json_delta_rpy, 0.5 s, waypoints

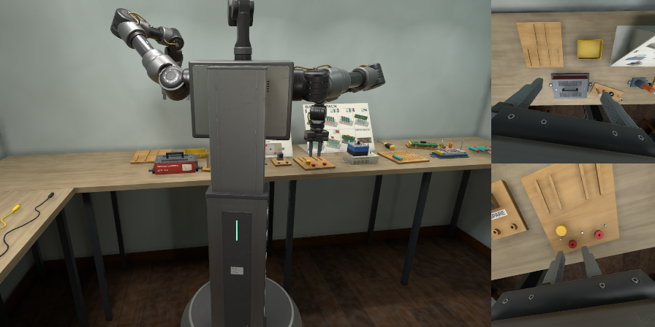R 389 -332 877, 0 0 -100, 23 -97 0, 33. L 455 378 1139, 0 0 -100, 0 -100 0, 110. Base. Camera -1122 -106 1356, 94 8 -34, 8 -100 0

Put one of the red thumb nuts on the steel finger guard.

{"right": {"position": {"x": -0.1, "y": 0.5, "z": -49.6}, "rotation": {"roll": -0.2, "pitch": 0.4, "yaw": 0.5}}, "left": {"position": {"x": 0.1, "y": 0.2, "z": -0.1}}}
